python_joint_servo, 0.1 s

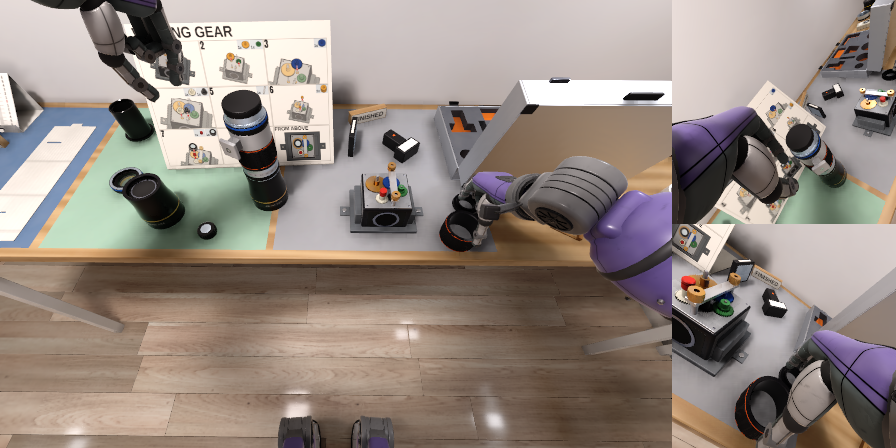R joints 38 62 -34 123 32 -67 50, 447 -260 73, 0 0 -100, 100 0 0, 64, tips 15 -7 124, 15 100 125, 7 43 74, -10 40 66. L joints 124 69 -85 115 89 -67 19, 481 220 323, 0 0 -100, -87 50 0, 11, tips 15 -28 124, 15 -65 126, 6 -44 74, -10 -40 66. Torso joints 469. Base. Head 0 57. Camera 138 0 524, 54 0 -84, 0 -100 0
right.servo_j([0.663, 1.089, -0.600, 2.153, 0.560, -1.166, 0.878])
right.gripper.move(0.064)
right.move_thumb(0.015, -0.007, 0.124)
right.move_index(0.015, 0.100, 0.125)
right.move_middle(0.007, 0.043, 0.074)
right.move_ring(-0.010, 0.040, 0.066)
left.servo_j([2.159, 1.201, -1.488, 2.011, 1.561, -1.175, 0.331])
left.gripper.move(0.011)
left.move_thumb(0.015, -0.028, 0.124)
left.move_index(0.015, -0.065, 0.126)
left.move_middle(0.006, -0.044, 0.074)
left.move_ring(-0.010, -0.040, 0.066)
torso.move(0.469)
base.move(0.000, 0.000, 0.000)
head.move(0.000, 0.996)

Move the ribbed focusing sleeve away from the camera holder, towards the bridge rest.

right.servo_j([0.625, 1.064, -0.618, 2.108, 0.508, -1.114, 0.878])
right.gripper.move(0.063)
right.move_index(0.015, 0.100, 0.126)
right.move_middle(0.006, 0.043, 0.073)
right.move_ring(-0.010, 0.040, 0.065)
left.gripper.move(0.012)
left.move_index(0.015, -0.065, 0.125)
left.move_ring(-0.010, -0.040, 0.065)
head.move(0.002, 0.996)
